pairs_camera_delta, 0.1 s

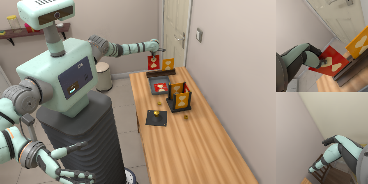R -123 164 485, 91 -6 40, 36 57 -74, 81, tips 13 -10 103, 18 89 104, 3 90 105. L 130 -282 1659, 5 73 68, 10 68 -73, 0, tips 13 -35 104, 20 -44 105, 5 -44 105. Base. Camera 1008, -6 -77 -63

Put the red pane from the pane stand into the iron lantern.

L: position x=+0 y=-3 z=-9 rotation rx=+0.0 ry=+0.8 rz=+0.6 thumb thumb_x=+6 thumb_y=-34 thumb_z=-23 index index_x=-5 index_y=+19 index_z=-10 middle middle_x=-2 middle_y=+18 middle_z=-12 | base forward=+0 left=+0 turn_left=+0.0
